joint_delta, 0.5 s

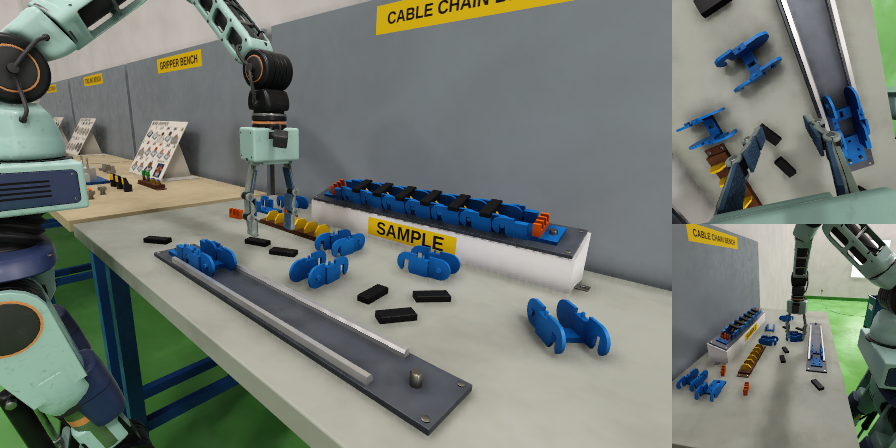R joints -4 45 -55 116 53 47 16, 368 -269 86, 0 0 -100, -99 13 0, 69. Torso joints 427. Base. Camera -60 -866 282, 69 67 -26, 70 -71 2

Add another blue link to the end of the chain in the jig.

R456459451493445540549507 B500500500
